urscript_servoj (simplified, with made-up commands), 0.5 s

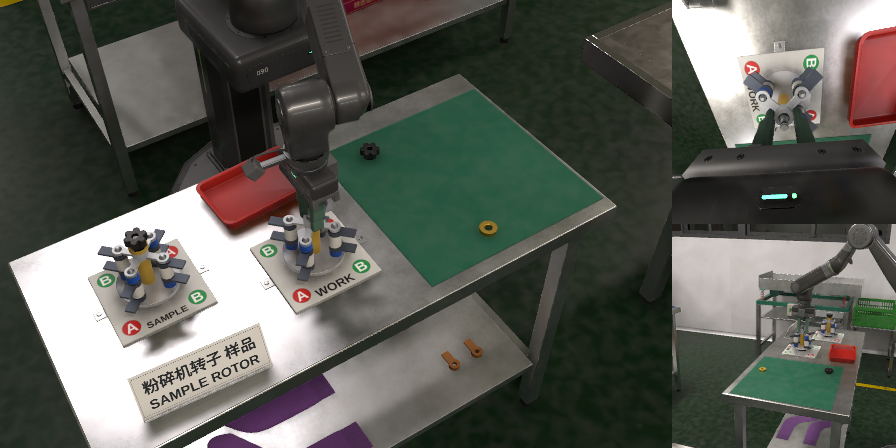R joints 16 55 66 0 59 -104, 628 -226 823, 0 0 -100, -100 3 0, 26. Torso joints 413. Base. Camera 1450 -664 1802, -59 35 -73, 54 84 -3
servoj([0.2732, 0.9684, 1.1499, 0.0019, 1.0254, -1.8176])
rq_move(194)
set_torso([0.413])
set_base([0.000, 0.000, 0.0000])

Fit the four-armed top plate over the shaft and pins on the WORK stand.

servoj([0.2738, 0.9656, 1.1500, 0.0021, 1.0288, -1.8183])
rq_move(148)
